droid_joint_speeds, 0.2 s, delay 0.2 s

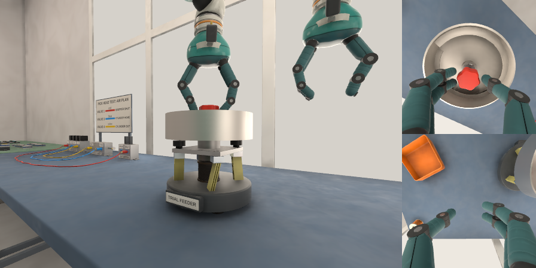R joints 134 64 -85 81 112 -100 -19, 552 -198 222, 0 0 -100, 41 91 0, 48, tips 0 -33 145, 12 32 146, -12 32 146. L joints 152 36 -120 66 -40 81 140, 567 32 195, 0 0 -100, -8 100 0, 45, tips 0 32 145, 12 -31 147, -12 -30 146. Torso joints 397. Base. Camera 187 9 145, 99 10 -2, 10 -99 0

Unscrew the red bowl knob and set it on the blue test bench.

[0.00, -0.01, 0.00, -0.01, 0.00, 0.00, 0.00, 0.62, 0.000, 0.000, 0.000, 0.000, 0.000, 0.000, 0.000, 0.000, 0.000, -0.22, 0.07, 0.44, -0.05, -0.35, 0.20, -2.07, 0.64, 0.000, 0.000, 0.000, 0.000, 0.000, 0.000, 0.000, 0.000, 0.000, 0.001, 0.000, 0.000, 0.00]
